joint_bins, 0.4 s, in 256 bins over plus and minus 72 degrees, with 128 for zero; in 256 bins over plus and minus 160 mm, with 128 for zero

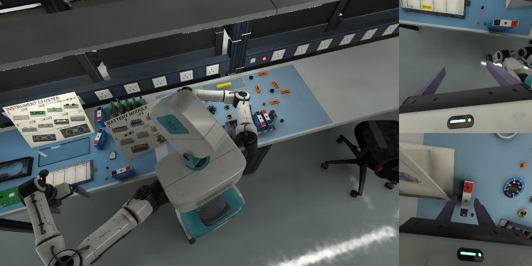R joints 72 35 -75 95 -105 95 61, 483 -164 845, 1 0 -100, -8 -100 0, 54. L joints 47 119 -44 106 111 -92 -5, 255 563 1021, 0 0 -100, 0 -100 0, 128. Torso joints 335. Base. Camera -214 128 2004, 43 -22 -87, -50 -86 -3

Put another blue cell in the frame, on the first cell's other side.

125 128 126 127 125 125 127 108 128 128 128 128 128 128 128 255 128 128 128 128
